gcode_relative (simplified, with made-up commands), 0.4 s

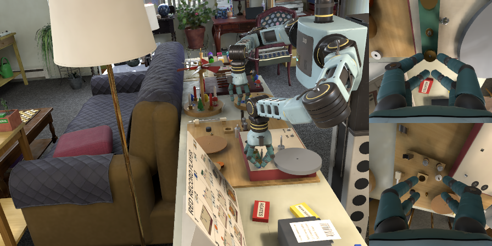R 341 -199 182, 0 0 -100, -35 94 0, 45, tips 18 -30 131, 19 31 131, -19 30 131, -19 -31 131. L 322 212 96, -1 0 -100, -100 2 1, 24, tips 19 20 130, 19 -20 131, -19 -9 128, -19 9 128. Base. Camera 514 1294 772, 5 -91 -42, -100 -2 -10

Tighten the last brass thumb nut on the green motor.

T1 G91 G1 X0.0 Y0.0 Z0.0 A0.0 B0.0 C0.0 S44.7
T2 G91 G1 X-13.0 Y-9.2 Z-0.4 A0.1 B0.0 C48.7 S26.2
T2 M100 (middle) 0.0 -10.4 3.2
T2 M100 (ring) 0.0 10.4 3.2
